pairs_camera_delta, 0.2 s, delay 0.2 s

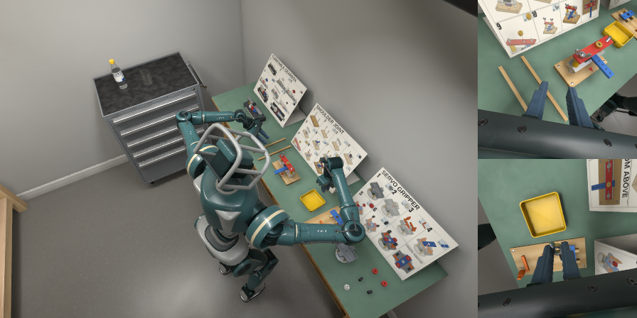R 427 147 1441, 5 60 80, 88 -41 25, 14. L 154 -111 1670, 71 60 38, -35 76 -54, 30. Base. Camera 1427, -6 -60 -80

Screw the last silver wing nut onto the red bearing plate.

R: position x=-75 y=-74 z=+57 rotation rx=+0.2 ry=+1.1 rz=+1.7 grip=-14 | L: position x=+0 y=+0 z=+0 | base forward=+0 left=+0 turn_left=+0.0
